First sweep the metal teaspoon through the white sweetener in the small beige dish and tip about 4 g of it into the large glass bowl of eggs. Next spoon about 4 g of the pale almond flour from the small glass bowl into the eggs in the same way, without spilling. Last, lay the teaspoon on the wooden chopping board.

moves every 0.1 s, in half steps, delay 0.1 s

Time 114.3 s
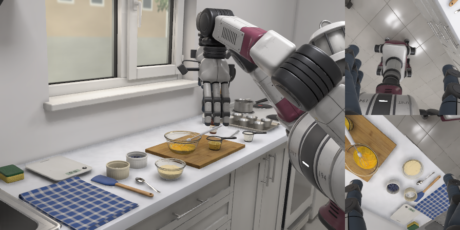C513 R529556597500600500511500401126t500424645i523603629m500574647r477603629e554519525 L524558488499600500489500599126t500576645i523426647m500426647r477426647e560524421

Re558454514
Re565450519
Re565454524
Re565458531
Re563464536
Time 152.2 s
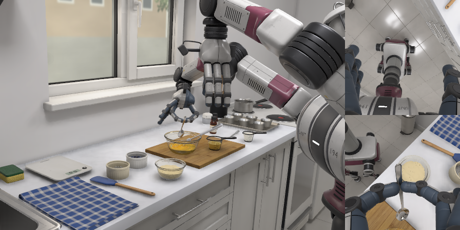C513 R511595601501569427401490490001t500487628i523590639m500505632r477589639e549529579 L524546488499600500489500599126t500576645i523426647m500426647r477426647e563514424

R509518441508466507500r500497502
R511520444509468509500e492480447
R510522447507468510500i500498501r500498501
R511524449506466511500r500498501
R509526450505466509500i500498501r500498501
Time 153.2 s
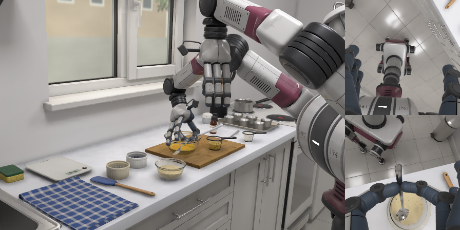C513 R516606574527579444427478435001t500487628i523585641m500505632r477585642e545522552 L524546488499600500489500599126t500576645i523426647m500426647r477426647e563514424

R503512480501484506500 L500500500
R501506490500492504500
Ri500501499r500502499
R500500500500500500500i500502498
hold
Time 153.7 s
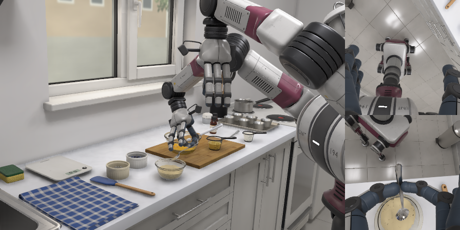C513 R517609569530580448438475426001t500487628i523590639m500505632r477589639e545521548 L524546488499600500489499599126t500576645i523426647m500426647r477426647e563514424

Ri500501500
R500502500
R498508501499500498500e498504513
R497518504498500496500i500503498
R498528505496500493500
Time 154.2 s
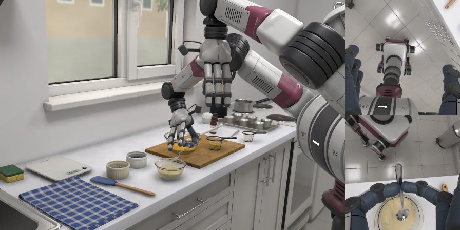C513 R517610569530580448438475426001t500487628i523592638m500505632r477590638e544522549 L524546488499600501489499599126t500576645i523426647m500426647r477426647e563514424

R498532505494502494500
R497532506495502496500
R497530504
R498528501
R498526501502500504500
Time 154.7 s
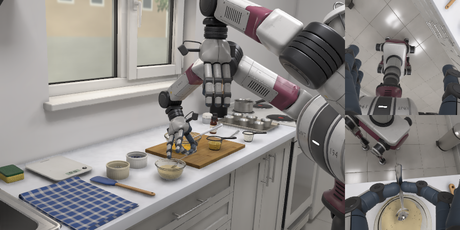C513 R516618571533577445436476427001t500487628i523595636m500505632r477590638e541528553 L524546488499600500489499599126t500576645i523426647m500426647r477426647e563514424

R496522502503500505500
R497520504504500507500
R493516504505500509500
R491512505507500510500
R489510506507500510500
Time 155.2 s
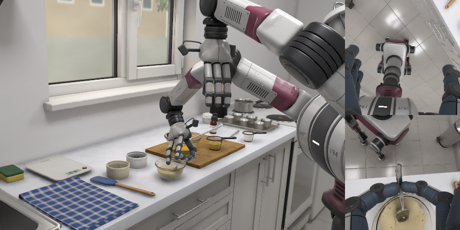C513 R515623571529580447437474426001t500487628i523595636m500505632r477590638e540530553 L524546488499600500489499599126t500576645i523426647m500426647r477426647e563514424

R490510507507500512500
R490508507507500512500
R491506505508500514500
R492506502509500516500
R495504503511500517500
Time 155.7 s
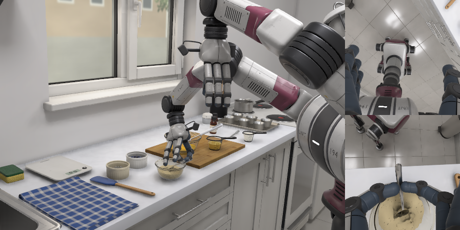C513 R513626573521586452440473425001t500487628i523595636m500505632r477590638e541528551 L524546488499600500489499599126t500576645i523426647m500426647r477426647e563514424

R496502502511500517500
R498500501510500519500
R502500499511500521500e522466486
R504500498514500522500
R505500497515500524500
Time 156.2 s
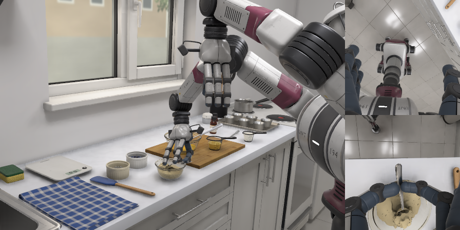C513 R512627574506592461445471422001t500487628i523595636m500505632r477590638e544522547 L524546488500600500489500599126t500576645i523426647m500426647r477426647e563514424

R507498496514500526500
R509498495514500526500
R509500495517500527500
R508500493518500529500
R506500494517500527500e543458525
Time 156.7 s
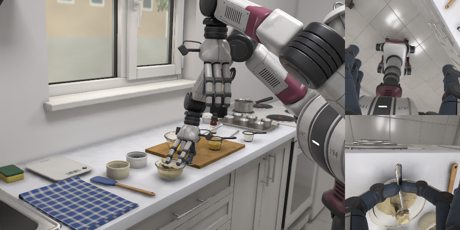C513 R513627573484595474452469418001t500487628i523595636m500505632r477590638e552512544 L524546488500600500489500599126t500576645i523426647m500426647r477426647e563514424

R505500497512500523500e536466533
R506502499509500516500
hold
hold
hold
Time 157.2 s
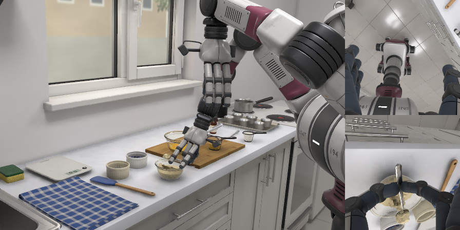C513 R514627572467593484457470415001t500487628i523595636m500505632r477590638e559505549 L524546488499600500489500599126t500576645i523426647m500426647r477426647e563514424

hold
hold
R501492502500502500500
R499484503499504503500
R500474504498506505500
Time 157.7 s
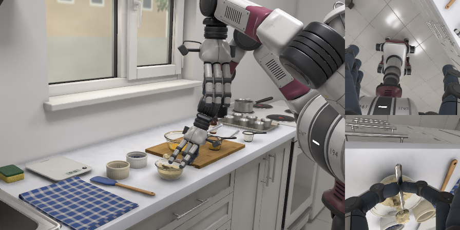C513 R514627572467593484457470415001t500487628i523595636m500505632r477590638e560505549 L524546488499600500489499599126t500576645i523426647m500426647r477426647e563514424

R502466508497508506500
R505464513497512506500
R503466519497516506500
R505476527497524504500
R504486532497532504500e515492506
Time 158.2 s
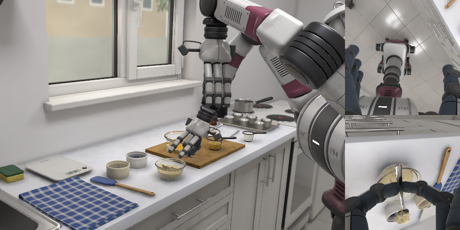C513 R514619575461591485451466420001t500487628i523595636m500505632r477590638e566500549 L524546488499600500489499599126t500576645i523426647m500426647r477426647e563514424

R503494539499536503500e509494509
R502494542499538503500
R501496545498538501500
R500496546498538501500m500495497r500499501
R497498549499538498500t500503499m500494496r500498502
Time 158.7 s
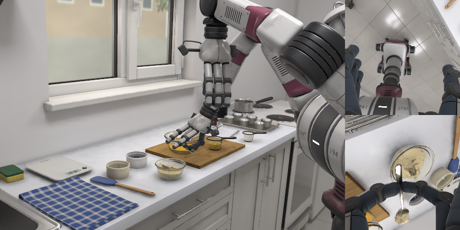C513 R515616585456590497429463440001t500487628i523595636m500505632r477590638e567499550 L524546488499600500489499599126t500576645i523426647m500426647r477426647e563514424

R497498549499538498500i500499501r500496502
R498498551500538496500i500498502m500493496r500496502
R495498553500538496500t500503498i500497502r500496502
R494500556497536495500r500496502
R494500556495536496500
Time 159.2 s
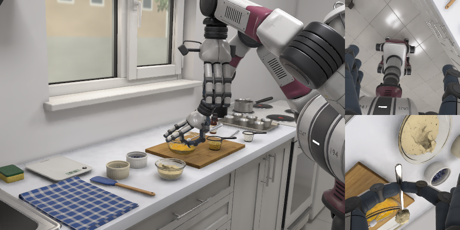C513 R515616599460591510412465468000t500487628i523592638m500505632r477586641e562503547 L524546488499600500489499599126t500576645i523426647m500426647r477426647e563514424

R495496550492532498500
R496492539486524499500
R497488524475514500500
R499486514469506501500
R499484510465502503500t500502499m500495497r500501500
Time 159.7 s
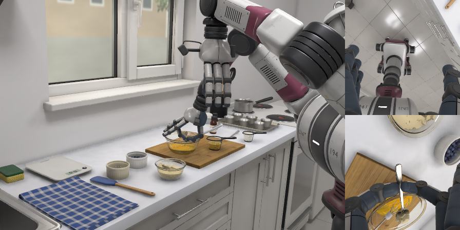C513 R513614610465593508406465495000t500487628i523589640m500505632r477583642e556508549 L524546488499600501489499599126t500576645i523426647m500426647r477426647e563514424

R500484509463502504500i500505496m500496497r500504498e515502569
R501484511461502503500i500506496r500505497e516504576
R500482513462502505500i500506495r500505497
R500482516463502507500r500504498
R500482516463504507500
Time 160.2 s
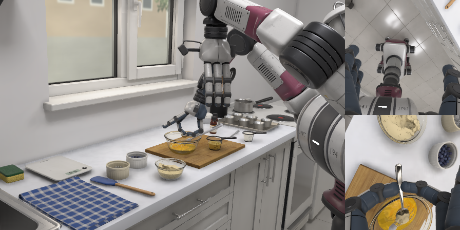C513 R513610612462590478407463509001t500487628i523591638m500505632r477587640e559509566 L524546488499600501489499599126t500576645i523426647m500426647r477426647e563514424

R499480519463506507500
R500480521464506508500
R500482521464506508500
R499484523464508508500
R498486526464510508500e529534571
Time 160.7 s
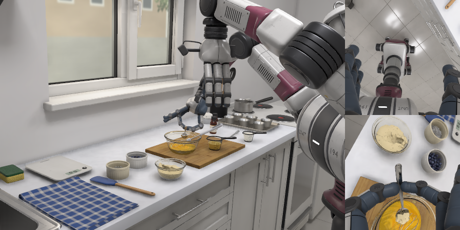C513 R513605617455575452411463526001t500487628i523590639m500505632r477590639e564515584 L524546488499600501489499599126t500576645i523426647m500426647r477426647e563514424

R498488526463510507500e530538568
R501488527463510507500
R499490528464510506500
R499492528463510504500
R500494530463510504500
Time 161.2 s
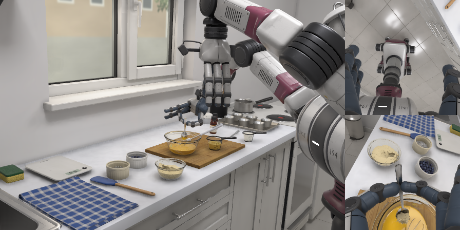C513 R513601623446554435416470544001t500487628i523590639m500505632r477590639e570525601 L524546488499600501489499599126t500576645i523426647m500426647r477426647e563514424

R498498530463512504500
R499498528468510504500
R501500522476508502500
R501500515485506501500
R499500507491504500500
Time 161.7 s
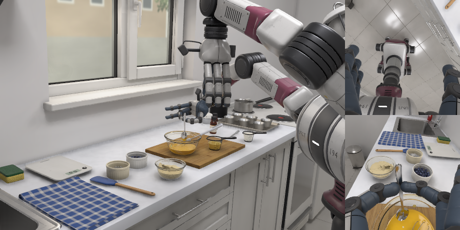C513 R512599630440532427420483558001t500487628i523590639m500505632r477590639e575537612 L524546488499600501489499599126t500576645i523426647m500426647r477426647e563514424

hold
hold
hold
hold
R502496499504496500500
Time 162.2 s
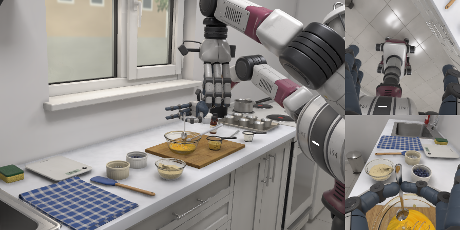C513 R512599631438529427422486560001t500487628i523590639m500505632r477590639e576539613 L524546488499600500489499599126t500576645i523426647m500426647r477426647e563514424

R503490496509494500500
R503484494518490499500
R504480491526486497500e490466478
R506476490529482495500
R507476492531480494500
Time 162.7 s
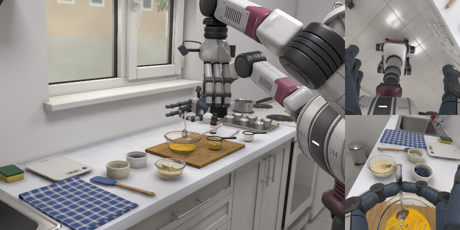C513 R513597630444538427418479553001t500487628i523590639m500505632r477590639e574535610 L524546488499600500489500599126t500576645i523426647m500426647r477426647e563514424

R510484501531480494500
R514492513531482494500
R519506531531482494500
R525516546532480492500
R529524557532480492500
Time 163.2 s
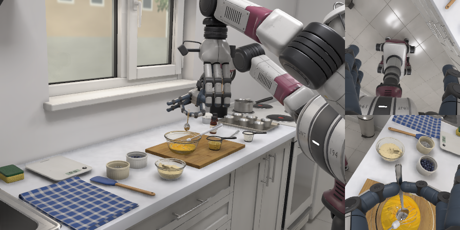C513 R517594632458560432409472531001t500487628i523590639m500505632r477590639e570529604 L524546488499600500489499599126t500576645i523426647m500426647r477426647e563514424

R529528562532480492500
R533530564532482492500
R533530564531482490500e502532520
R531532565531482490500
R530534568532484492500
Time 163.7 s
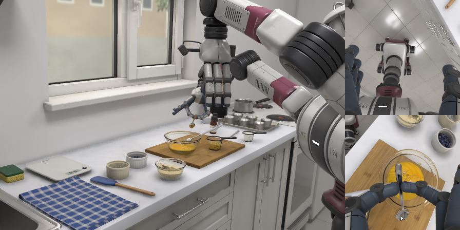C513 R525602649475581446404474506001t500487628i523590639m500505632r477590639e569537608 L524546488499600501489499599126t500576645i523426647m500426647r477426647e563514424

R531534570532484492500
R533534569532484492500
R533536569534486491500
R529540566535488493500m500495497
R527546558535490493500t500503499i500504497m500494496r500499501
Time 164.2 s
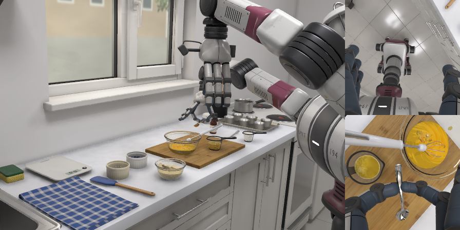C513 R534611667488594469403483486001t500487628i523590639m500505632r477590639e569546611 L524546488499600501489499599126t500576645i523426647m500426647r477426647e563514424

R524552553536492494500r500498501
R520556546536494499500t500503498i500502498m500493495e482484483
R516558539534496500500r500498501e482484480
R512558526530498500500i500502499r500496502
R508558514523498501500i500503498r500496502
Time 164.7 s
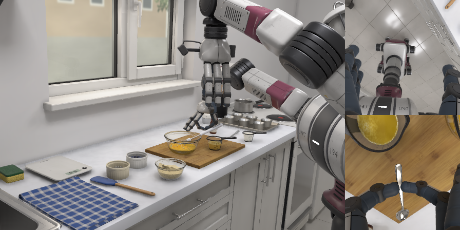C513 R540625681493600498403492475001t500487628i523589640m500505632r477588640e565545609 L524546488499600500489499599126t500576645i523426647m500426647r477426647e563514424

R501550506517498502500
R500542500513500502500r500497502
R499532498
R499522498503500501500t500502499m500495497r500499500
R500514500i500504497r500503498
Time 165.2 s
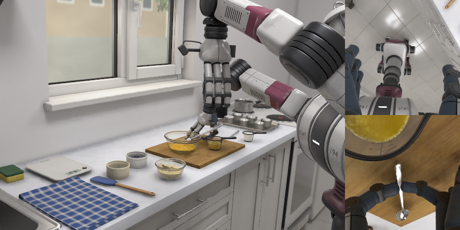C513 R541637683492599512404495474001t500487628i523590639m500505632r477583643e561546606 L524546488499600500489499599126t500576645i523426647m500426647r477426647e563514424

R502508499r500506497
Ri500505496r500506497
R500502500r500504497
hold
Rr500501499
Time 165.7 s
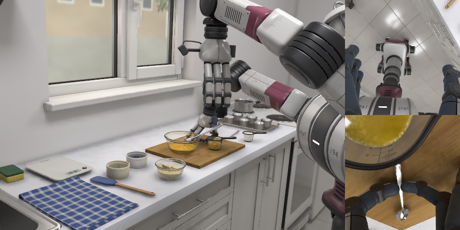C513 R541639683492599512404495473001t500487628i523592638m500505632r477589640e561547606 L524546488499600500489499599126t500576645i523426647m500426647r477426647e563514424

hold
Rt500501499i500501500m500497498
Rt500500499m500499500r500499500
Rt500498500m500502500
Rt500497500i500499501m500503500
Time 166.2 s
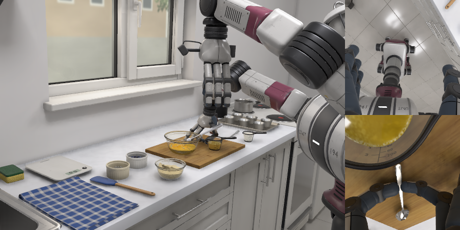C513 R541639683491599512404495473001t500486628i523592638m500505632r477589639e561547606 L524546488499600500489499599126t500576645i523426647m500426647r477426647e563514424

Rt500496500m500505500
Rt500492501i500500501m500512500r500504498
Rt500491501i500503498m500513499r500506496
Rt500496500i500511491r500507495
Rt500499500i500512490r500507495
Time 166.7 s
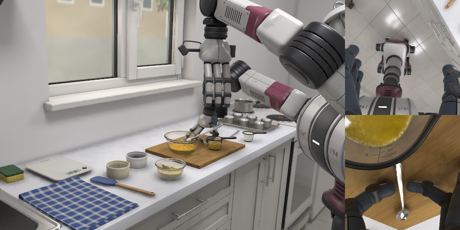C513 R541639683492599512404495473018t500479629i523592638m500515631r477592637e561547606 L524546488499600500489499599126t500576645i523426647m500426647r477426647e563514424

Ri500508493
Rr500504497
Rr500504497
hold
Rr500503498
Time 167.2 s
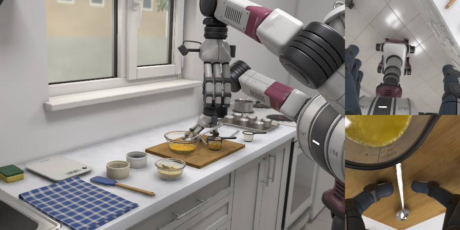C513 R541639683492599512404495473024t500478628i523603629m500520631r477599631e561547606 L524546488499600500489499599126t500576645i523426647m500426647r477426647e563514424

R500496500
R500492500
R500482500
R500472500
R500458500e508474498
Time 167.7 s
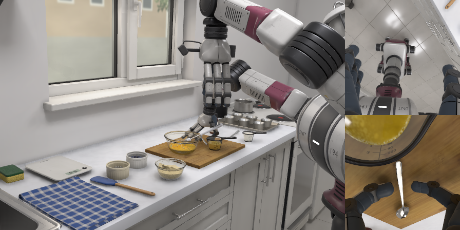C513 R541637683492599512404495473024t500478629i523603629m500520631r477603629e561546605 L524546488499600500489499599126t500576645i523426647m500426647r477426647e563514424

R500442500496500500500
R500426500492500498500
R498414501489500497500
R498418501488500495500
R501434502489500497500
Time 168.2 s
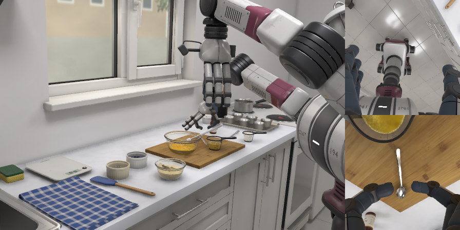C513 R541621683492599507404495474024t500478629i523603629m500520631r477603629e563540605 L524546488499600500489499599126t500576645i523426647m500426647r477426647e563514424

R501458502
R500482500497500499500
hold
hold
hold
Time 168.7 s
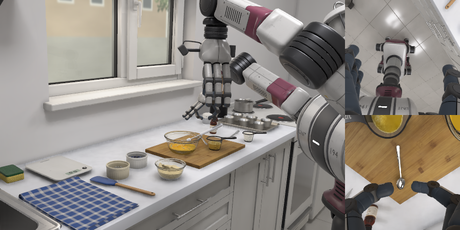C513 R541611683494600502404495474024t500478629i523603629m500520631r477603629e565540606 L524546488499600500489499599126t500576645i523426647m500426647r477426647e563514424

hold
hold
hold
hold
hold
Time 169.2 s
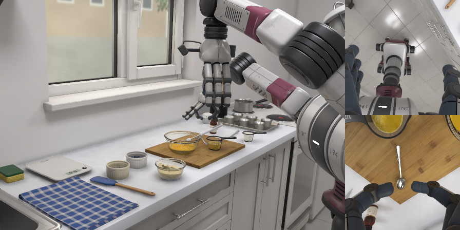C513 R541611683494600502404495474024t500478629i523603629m500520631r477603629e565540606 L524546488499600500489499599126t500576645i523426647m500426647r477426647e563514424

hold
hold
hold
hold
hold
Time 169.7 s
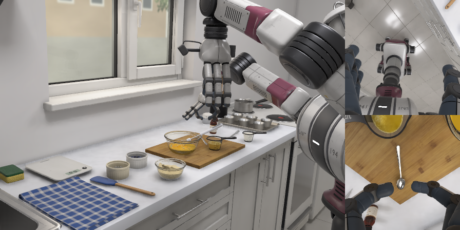C513 R541611683494600502404495474024t500478629i523603629m500520631r477603629e565540606 L524546488499600500489499599126t500576645i523426647m500426647r477426647e563514424

hold
hold
hold
hold
hold
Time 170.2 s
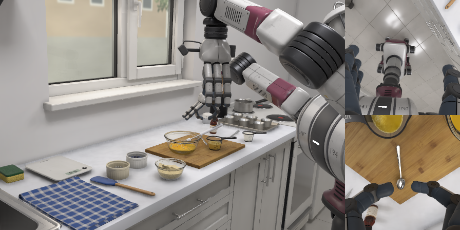C513 R541611683494600502404495474024t500478629i523603629m500520631r477603629e565540606 L524546488499600500489499599126t500576645i523426647m500426647r477426647e563514424

done
